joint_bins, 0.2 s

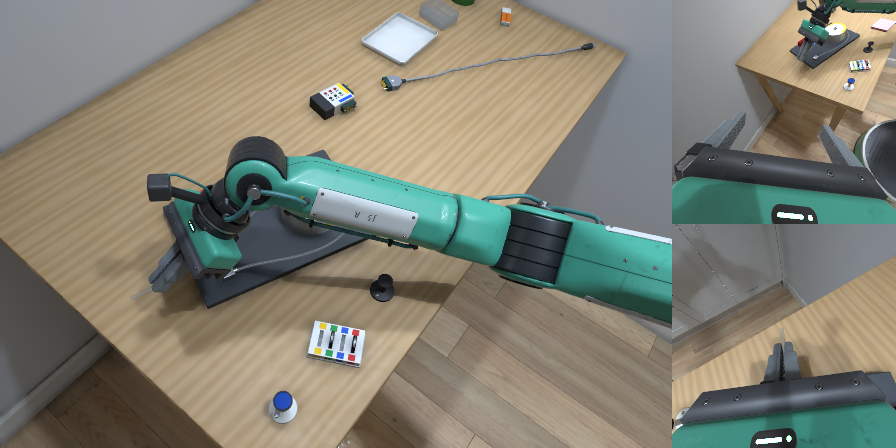R joints 55 5 -45 66 -117 67 -35, 744 87 83, 23 66 -72, 95 -31 1, 3. L joints 13 58 17 119 88 -82 138, 533 404 279, 58 -51 -63, -80 -48 -36, 110. Torso joints 612. Camera 387 200 705, 34 -46 -82, -73 -68 8

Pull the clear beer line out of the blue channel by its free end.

120 126 128 123 124 121 121 0 127 128 128 128 128 128 128 255 129
